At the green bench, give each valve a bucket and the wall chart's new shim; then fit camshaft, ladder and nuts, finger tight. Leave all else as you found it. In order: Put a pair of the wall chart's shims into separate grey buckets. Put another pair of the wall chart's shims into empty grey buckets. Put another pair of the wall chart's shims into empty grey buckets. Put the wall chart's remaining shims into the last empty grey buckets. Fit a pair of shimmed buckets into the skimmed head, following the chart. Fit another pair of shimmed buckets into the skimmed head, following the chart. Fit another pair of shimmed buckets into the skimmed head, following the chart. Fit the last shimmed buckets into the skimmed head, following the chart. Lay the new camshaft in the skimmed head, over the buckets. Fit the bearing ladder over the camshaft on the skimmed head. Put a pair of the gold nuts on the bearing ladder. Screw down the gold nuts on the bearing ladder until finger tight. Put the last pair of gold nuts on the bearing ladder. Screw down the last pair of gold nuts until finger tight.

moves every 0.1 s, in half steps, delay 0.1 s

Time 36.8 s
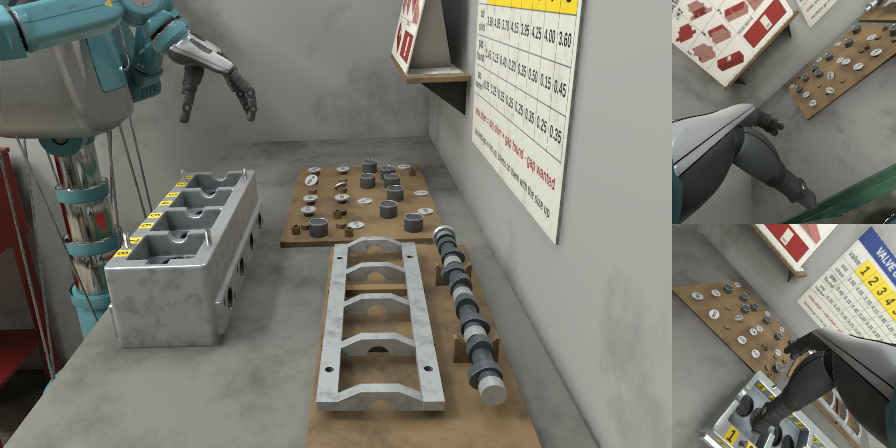C522 R442553507500600500600500508096t515488623i521606624m504606625e355514468 L418555605500600500400500492096t515512623i521394624m504394625e361556646

hold
Lm500502500
Li498500500m500519499
Li496500500m500544485
Li495500500m501555462
Lm502541456
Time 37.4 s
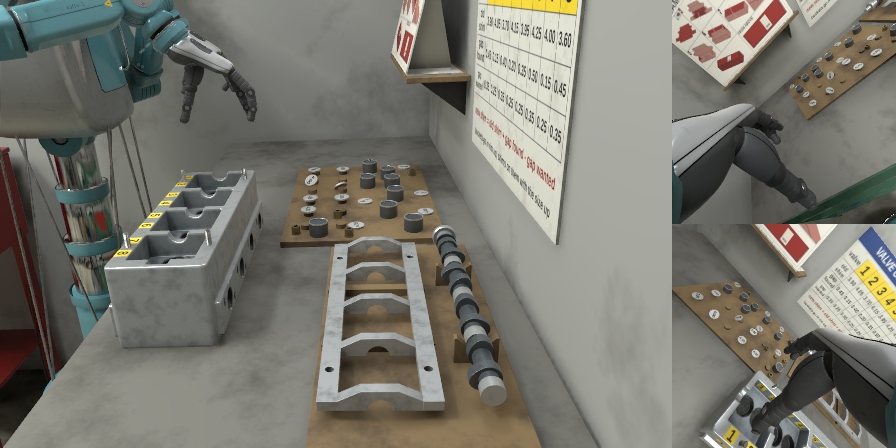C522 R442553507500600500600500508096t515488623i521606624m504606625e355514468 L418555605500600500400500492086t515512623i518395624m504428617e361556646

Li498500500m502518469
Lm501504487
Lm500501494
Lm500500495
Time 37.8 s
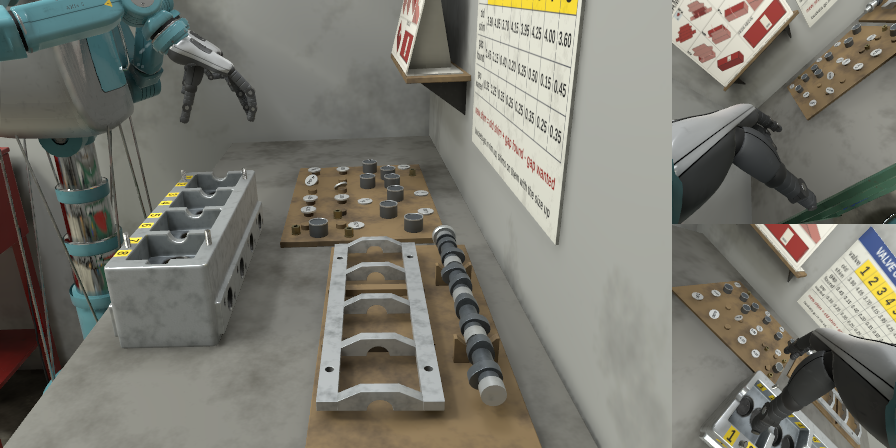C522 R442553507500600500600500508096t515488623i521606624m504606625e355514468 L418555605500600500400500492072t515512623i516395624m506456578e361556646

Rm500498500
Ri498500500m500481499
Ri496500500m500456485
Ri495500500m501445462
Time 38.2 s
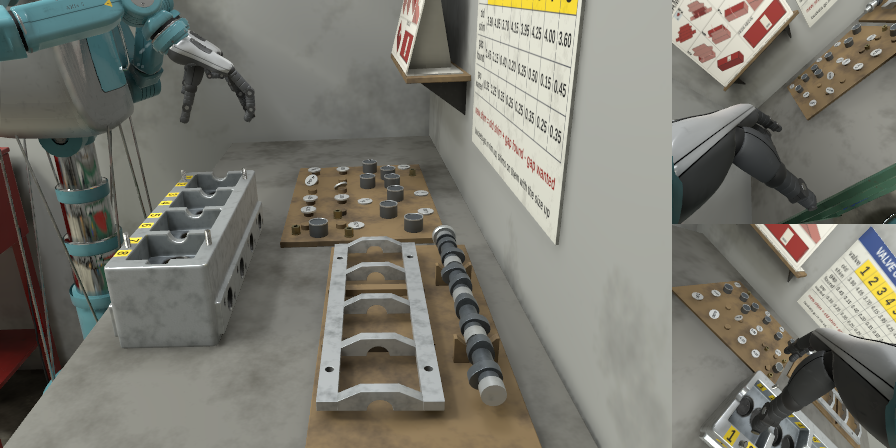C522 R442553507500600500600500508096t515488623i520606624m504594625e355514468 L418555605500600500400500492072t515512623i516394624m506456574e361556646

Rm502459456
Ri498500500m502482469
Rm501496487
Rm500499494
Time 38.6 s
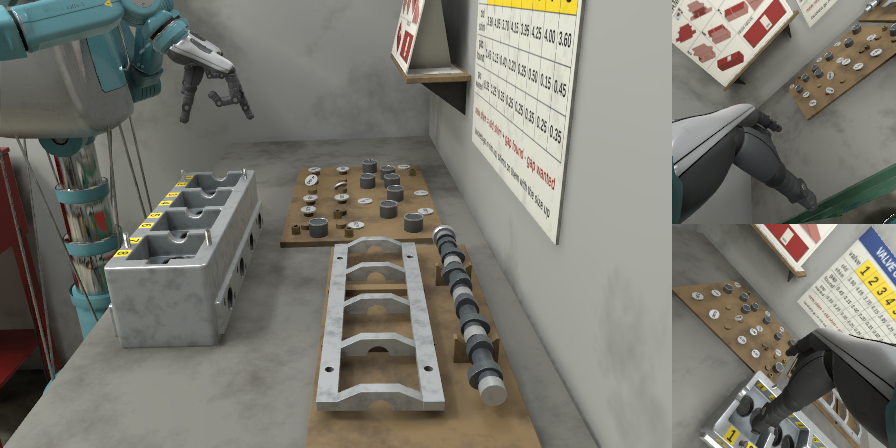C522 R442553507500600500600500508071t515488623i516604624m506544580e355514468 L418555605500600500400500492072t515512623i516394624m506456574e361556646

Ri499499500m500500495
R507500508500498500500t500506501i499494501 L503500497t500494501i500505501
R516500518500496500500t500511501i500489501 L509500492t500489501i500511501e513494502
R530500532500494500500t500512501i500486498 L518500487t500488501i500512501e526490506
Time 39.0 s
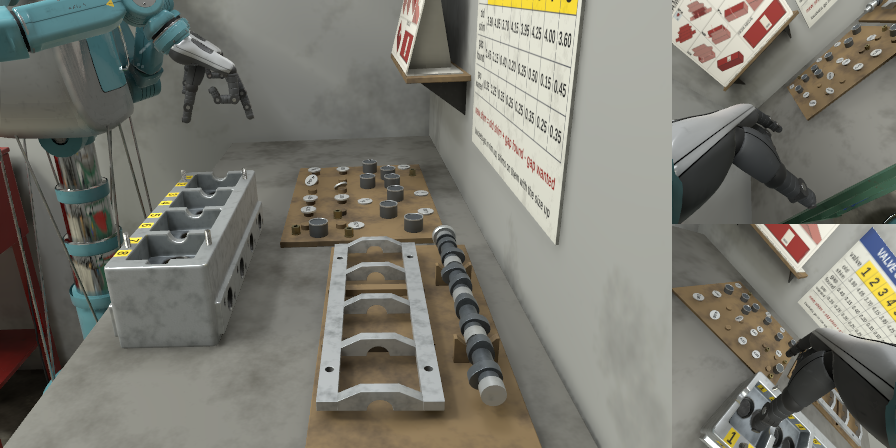C522 R443553508500600500600500509066t515491624i515601625m506544574e356514468 L418555604500600500400500492067t515509624i516398625m506456574e362556646

R545500549500492500500t500511499i500487493 L527500482t500489499i499513495e538486507
R556500562502488499500t500511493i500487485 L534500476t500489493i500513487e542482503
R563500570500486497500t500512485i501488485 L542500472t500488485i501513483e547476499
R566500573500486497500t500511484i501490490 L545500469t500489484i501510488e547474496
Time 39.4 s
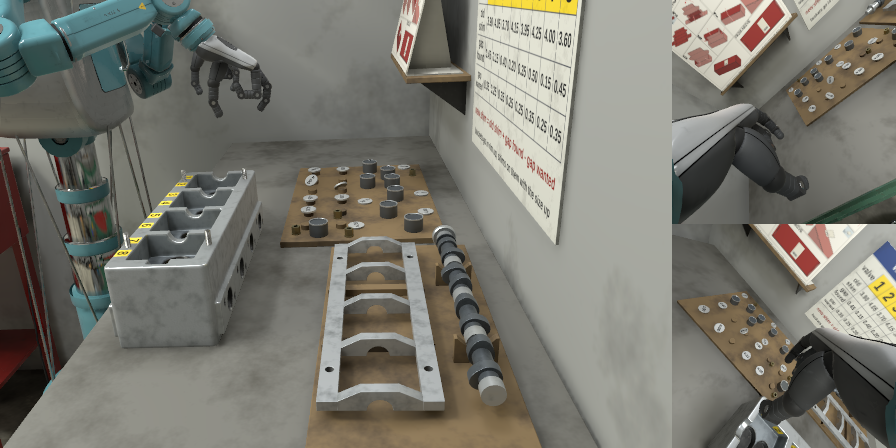C522 R453553519500600501599500516040t515507621i515581614m506544574e367521474 L424555600500600500400500492041t516493621i515418616m506456574e369553647

R564500574500486497500t501509488i501497496 L545500466t500491489i500503495e546472495
R560500570502486499500t500505495i500497499 L540498470t500495495i500503499e543472497
R555498564500488500500t500503498 L533498477i500503499e537472503
R543498550500490497500i500499500 L524500482i500501499e528478505
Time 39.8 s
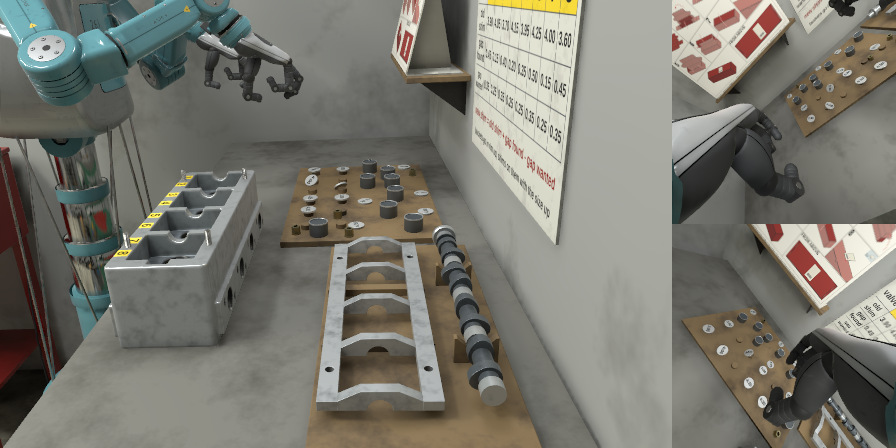C522 R466553534501600501597499526026t516518607i516574607m506544574e384527487 L433555594500600501400500492027t516482607i516425608m506456574e379547646

R530500535500494497500t500505499i500496499m500500498 L516500488t501496499i501503499m500500499e521484506
R517502517t500501500i500499500m500500501 L508500493t501498499i500501500m500500501e511492504
R505500506500498500500t501503499i501496499m500500499 Lt500498500i500503500m500500499
Rt501499501i500502501m500500501 Lt500496499i500505499m500500497
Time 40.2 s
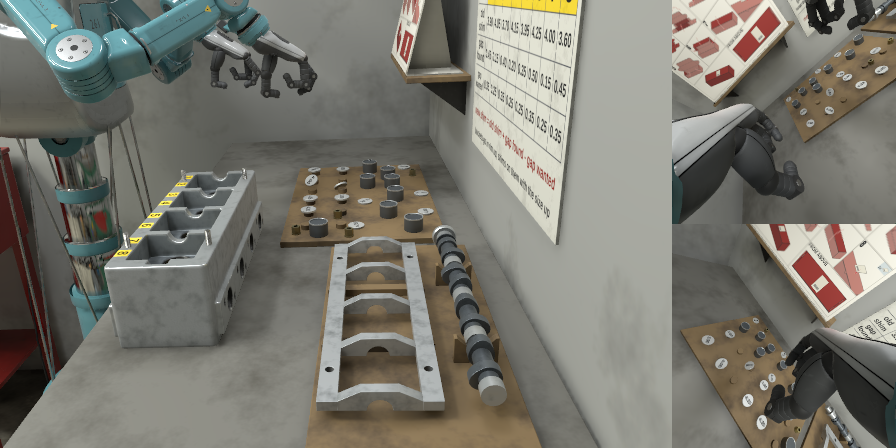C522 R472553541501600500595499530022t516521606i517572607m506544574e391528495 L436555591500600500400500492023t517479606i517427607m506457574e384543647

Lt500500501i500499500m500500501
Lm500500502
Lm500500502e516490515
L502500499t500501500e539470535
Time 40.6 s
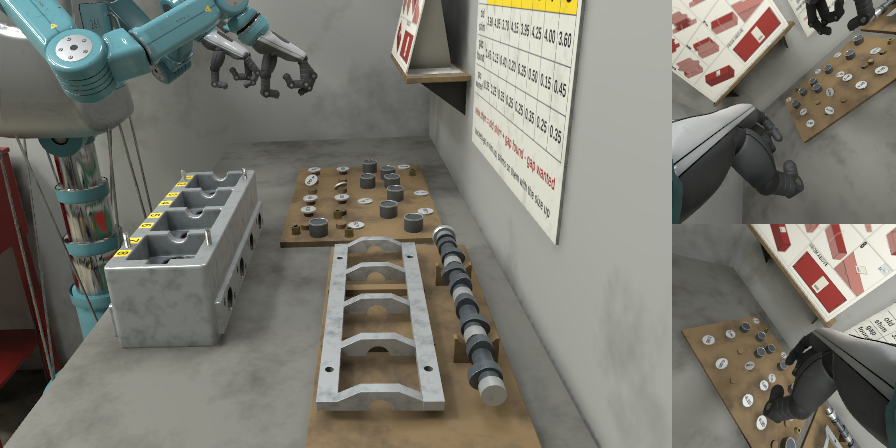C522 R472553541501600500595499530023t517520607i517573608m506544574e391528495 L436555591500600500400500492022t516479607i517427607m506457574e384543647

Le553452546
Le556444547
Le552438542
Le550432536
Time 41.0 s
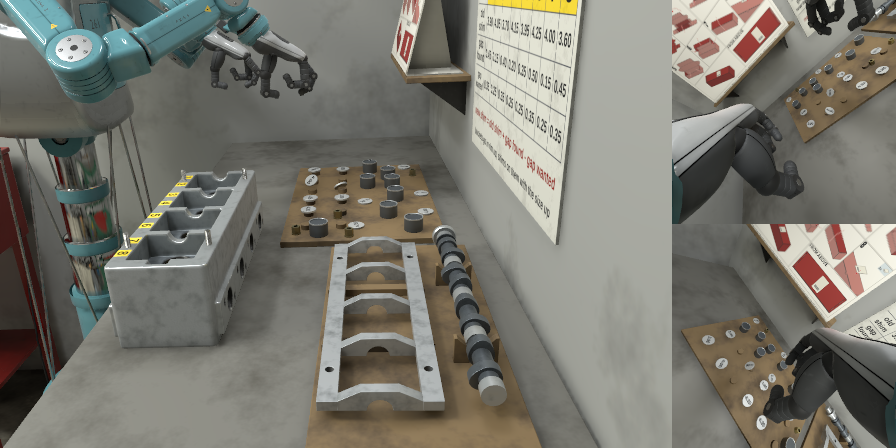C522 R472553541501600500595499530023t517520607i517573608m506544574e391528495 L437555591500600500400500492023t516479607i517427607m506457574e393534655

Le546426532
L499500498e542422524
Le537416518
Le533412514
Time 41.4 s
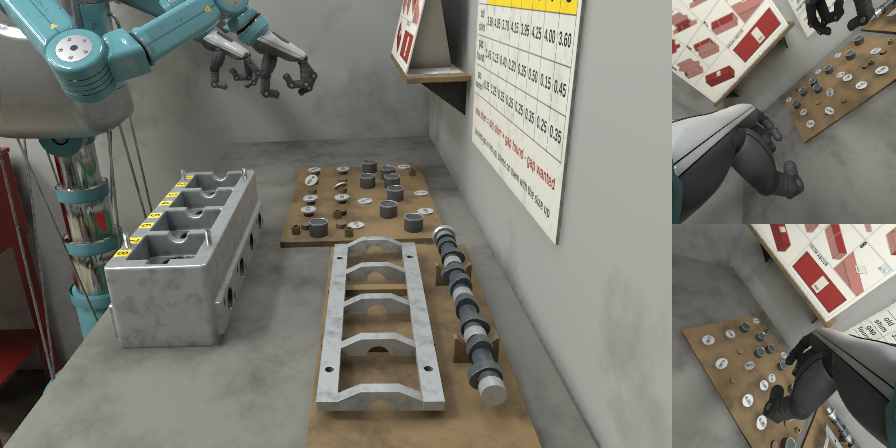C522 R472553541501600500595499530023t517520607i517573608m506544574e391528495 L437555591500600500400500492023t516479607i517427607m506457574e403519661

R500500500 Le528412505
Le523408499
Le518404490
Le511408485
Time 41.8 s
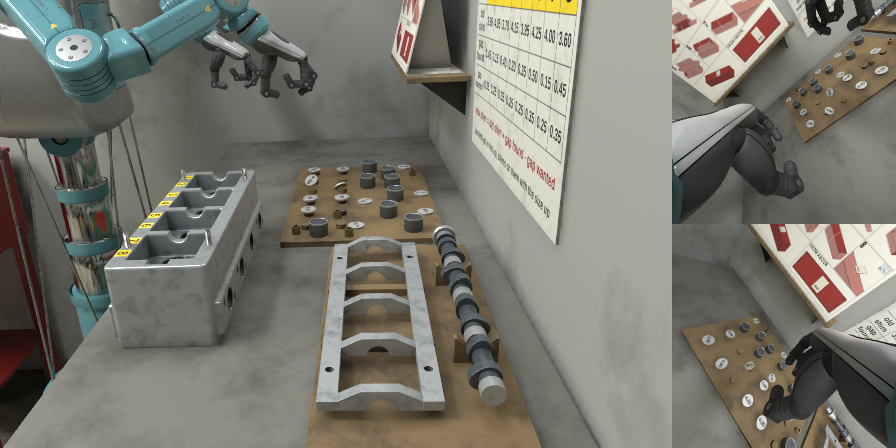C522 R472553541501600500595499530023t517520607i517573608m506544574e391528495 L437555591500600500400500492023t516479607i517427607m506457574e409499662

L498500501e505440490
Le500474494
hold
hold
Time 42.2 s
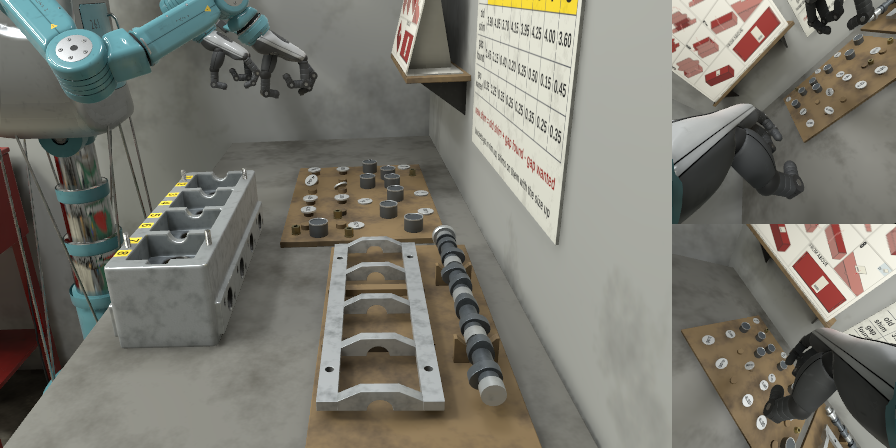C522 R472552541501600501595498530023t517520607i517573608m506544574e391528495 L436555591500600500400500492023t516479607i517427607m506457574e411486660

hold
Re502496493
Re504474478
Re505456466
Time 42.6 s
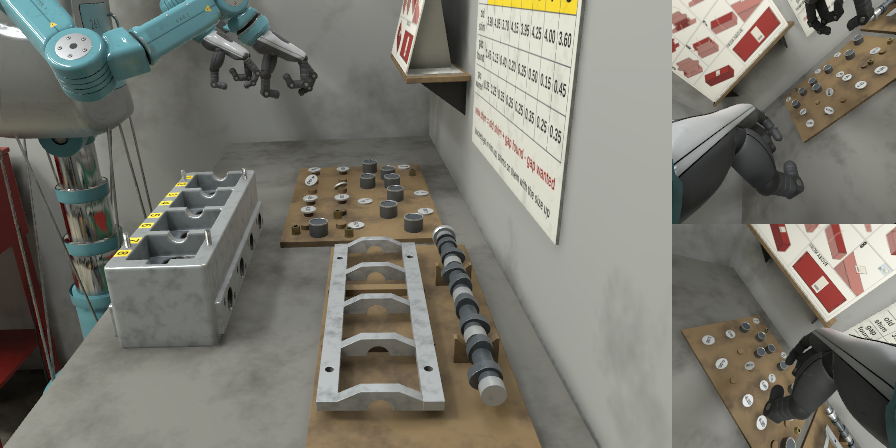C522 R472553541501600501595499530023t517520607i517573608m506544574e391527494 L436555591500600500400500492023t516479607i517427607m506457574e411486660

Re507446465
R500500500e505446469
Re506448474
Re507448478
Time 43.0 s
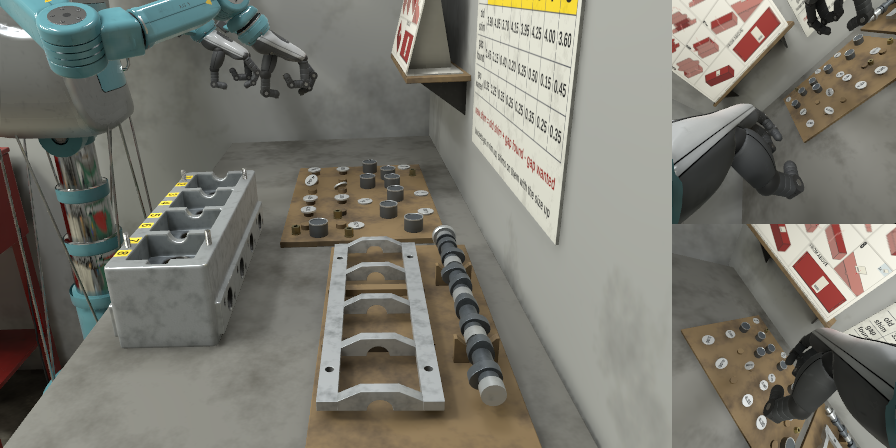C522 R472552541502600500595498530023t517520607i517573608m506544574e392517488 L437555591500600500400500492023t516479607i517427607m506457574e411486660

Re507450481
Re505450485
Re506452489
Re505456490
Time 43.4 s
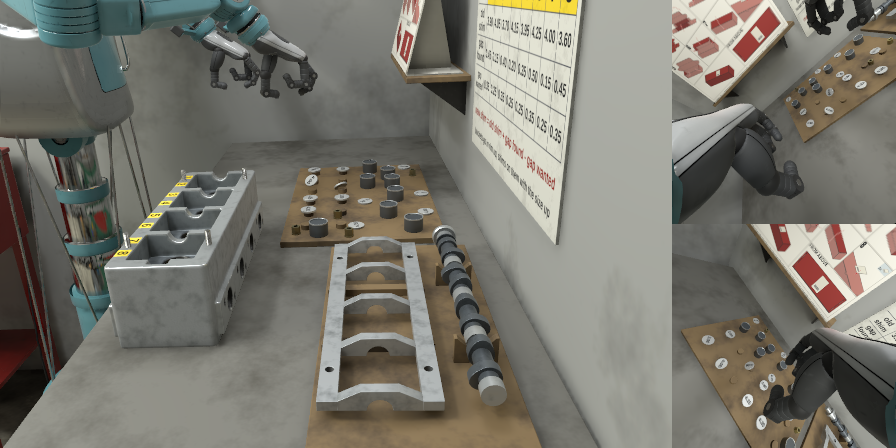C522 R472553541501600500595499530023t517520607i517573608m506544574e394506484 L437555591500600500400500492023t516479607i517427607m506457574e411486660

Re508456493
Re506456495
Re506456498
Re510452502
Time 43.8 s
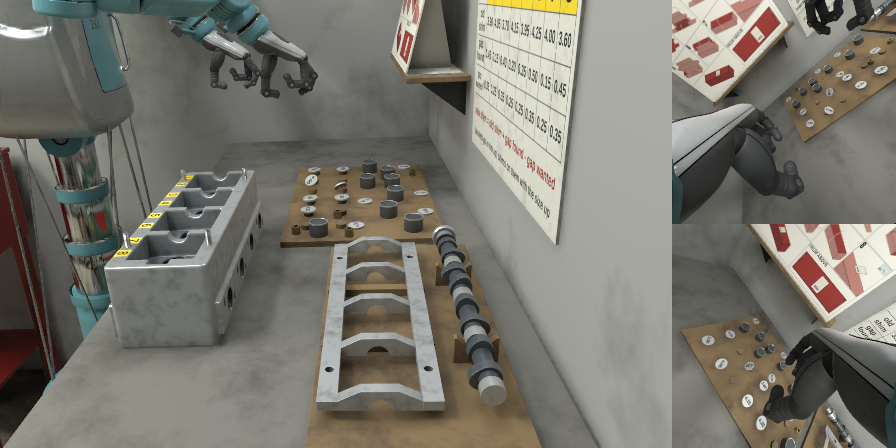C522 R472553541501600500595498530023t517520607i517573608m506544574e396497482 L437555591500600500400500492023t516479607i517427607m506457574e411487660

Re507456502
Re504470502
hold
hold
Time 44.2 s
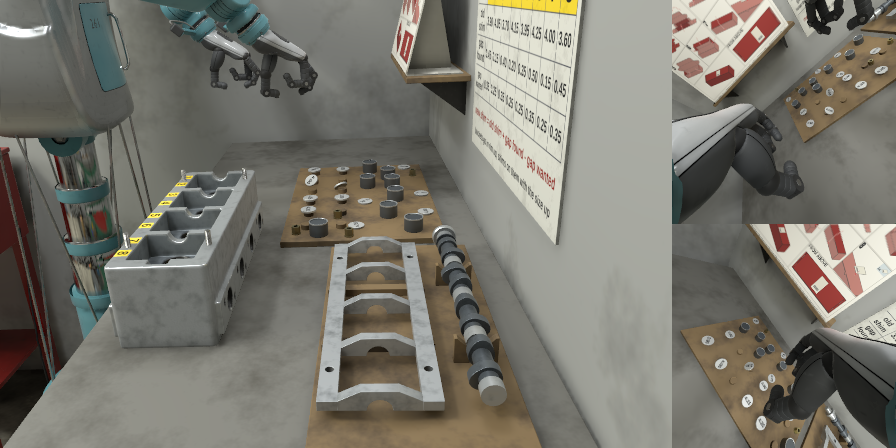C522 R472552541502600501595498530023t517520607i517573608m506544574e397488483 L437555591500600500400500492023t516479607i517427607m506457574e411486660

R500500500
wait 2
L500498500
Re499502498 Le501502502
hold
Re499506496 Le503506503
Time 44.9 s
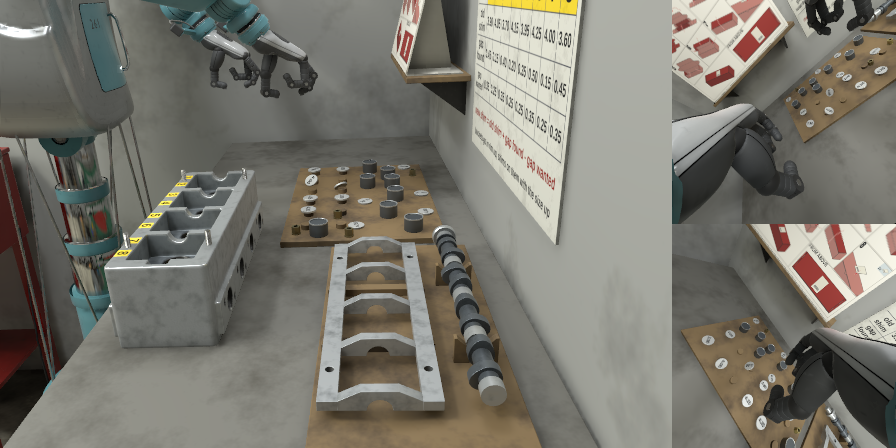C522 R472553541501600501595498530023t517520607i517573608m506544574e397488483 L436555591500600500400500492023t516479607i517427607m506457574e411486660

R500498500
Re498514494 Le503512503
Re498516494 Le503510503
R499500498e498520494 Le504514505
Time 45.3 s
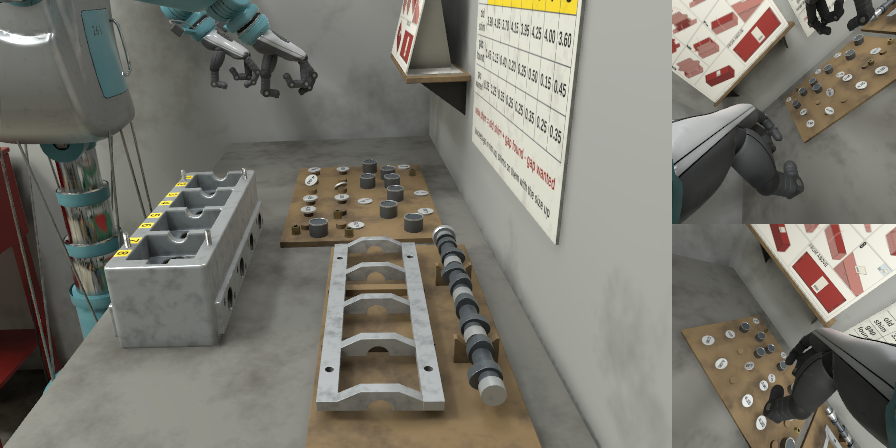C522 R472552541502600501595498530023t517520607i517573608m506544574e397490482 L437555591500600500400500492023t516479607i517427607m506457574e411488661

Re498518494 Le504512505
Re499520496 L500498500e504514505
Re499522496 Le504514505
Re499520496 Le505514503
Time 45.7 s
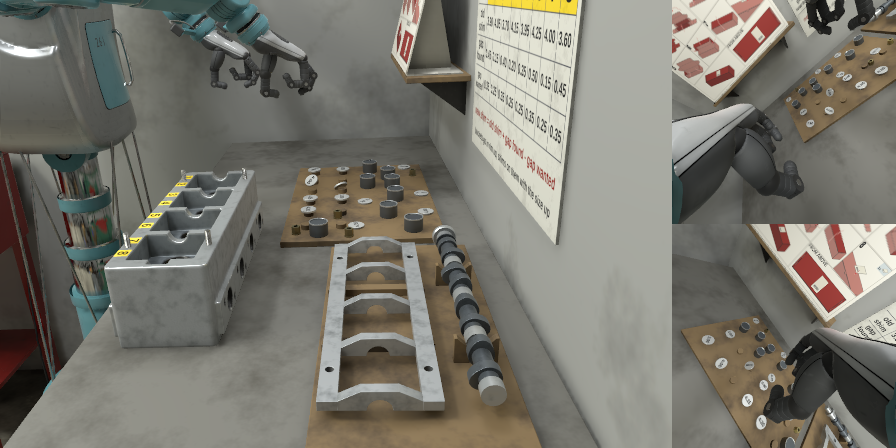C522 R472552540501600500595499530023t517520607i517573608m506544574e397494481 L437555591500600500400500492023t516479607i517427607m506457574e412491661

Re500524494 Le505518503
Re500528494 Le505520503
Re502526496 Le505518503
Re502528496 Le505520503
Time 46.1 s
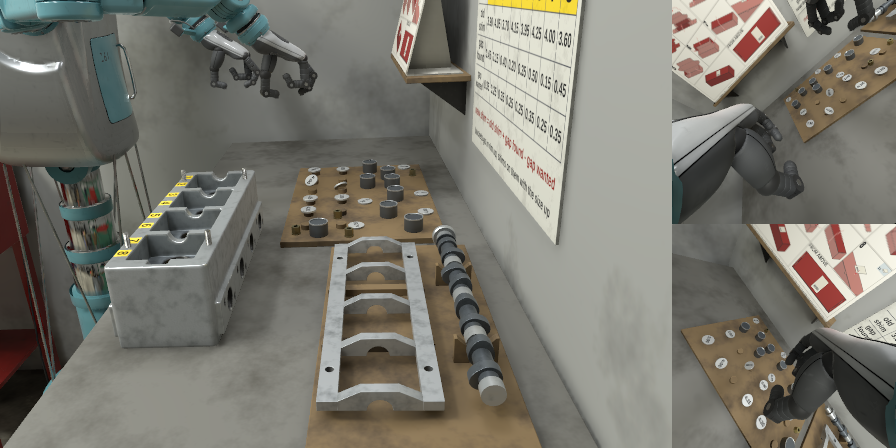C522 R472552540501600500595498530023t517520607i517573608m506544574e397499480 L436555591500600500400500492023t516479607i517427607m506457574e413495662

R500498500e502528496 Le505520503
Re503524497 Le505518503
Re503526497 Le507518502
Re503530497 Le507522502
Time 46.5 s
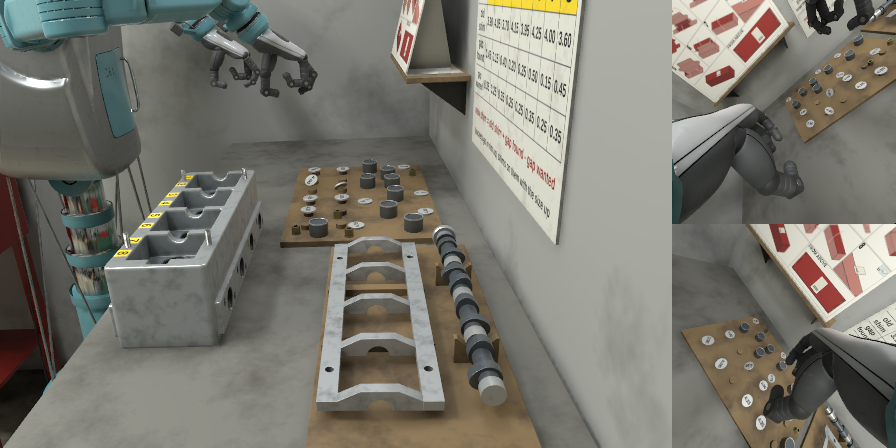C522 R472552540502600500595498530023t517520607i517573608m506544574e398505479 L436555591500600500400500492023t516479607i517427607m506457574e415499663

Re503528497 Le507518502
Re504528499 Le507518499
Re506532498 Le507524499
R501500502e507530499 Le507524499
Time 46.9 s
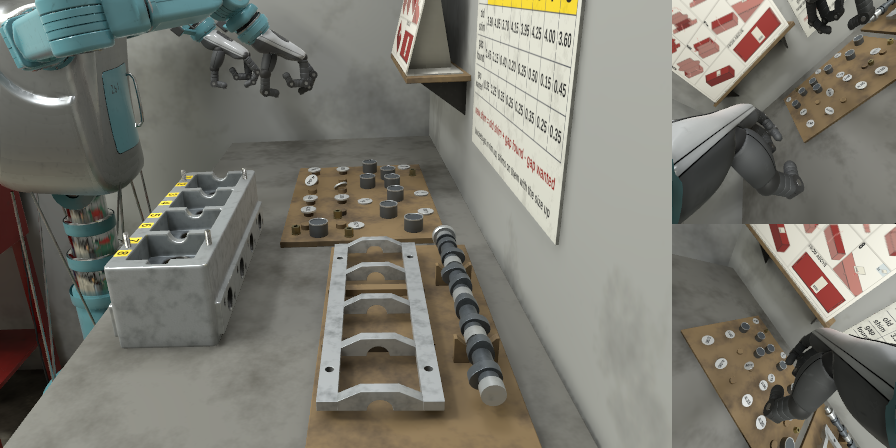C522 R472552540501600501595498530023t517520607i517573608m506544574e398511479 L436555591500600500400500492023t516479607i517427607m506457574e416503663

Re507526499 Le506518500
Re506524500 Le507518499
Re507526499 Le507518499
Re507526499 Le507520499
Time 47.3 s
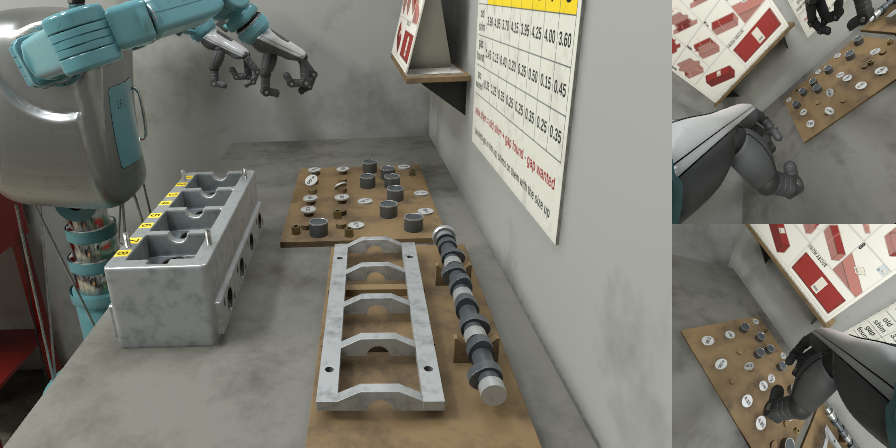C522 R472552541501600500595498530023t517520607i517573608m506544574e400517479 L436555591500600500400500492023t516479607i517427607m506457574e417508663

Re507524499 Le507518499
Re504518499 Le502512499
R500502500e506520500 L500502500e504516499
R500502500500500500500e508528501 Le507524496
